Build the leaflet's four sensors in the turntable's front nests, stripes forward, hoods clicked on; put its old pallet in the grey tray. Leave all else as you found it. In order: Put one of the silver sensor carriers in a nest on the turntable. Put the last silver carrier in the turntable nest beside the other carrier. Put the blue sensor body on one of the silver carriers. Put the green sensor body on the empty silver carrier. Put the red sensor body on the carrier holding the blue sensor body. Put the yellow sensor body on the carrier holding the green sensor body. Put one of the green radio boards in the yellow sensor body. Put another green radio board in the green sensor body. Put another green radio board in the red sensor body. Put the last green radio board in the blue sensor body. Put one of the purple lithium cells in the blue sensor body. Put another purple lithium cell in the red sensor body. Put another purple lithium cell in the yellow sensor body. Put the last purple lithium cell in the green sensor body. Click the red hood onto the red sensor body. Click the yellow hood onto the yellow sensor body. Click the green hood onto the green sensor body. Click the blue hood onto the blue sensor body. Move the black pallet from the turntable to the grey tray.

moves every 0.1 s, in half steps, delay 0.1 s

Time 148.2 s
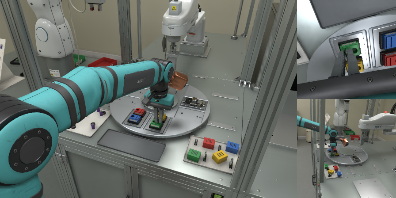C533 R510647432500600500408500539008

hold
R498500498500500500511
hold
hold
hold
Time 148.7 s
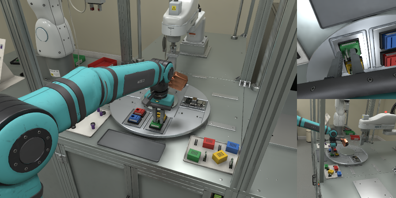C533 R510647433500600500408500539019

R498482498
R498456496500498500500
R510432486500486500500
R531418469500466500500
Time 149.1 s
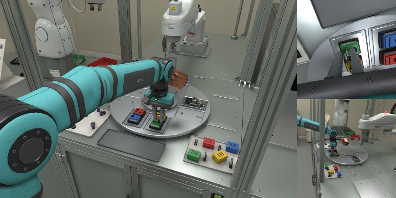C533 R510644432500600500408500539019

R553432449500442500500
R573466434500422500500
R582498424500410500519
R586520418500406500500
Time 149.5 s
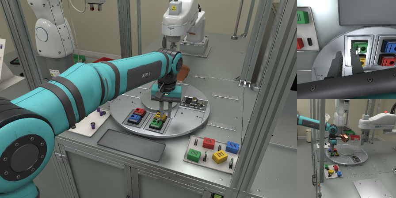C533 R518636425500600500401500510019

R588528416500404498500
R588532416500404498500
R588534416500402498500
R590534418500402500500
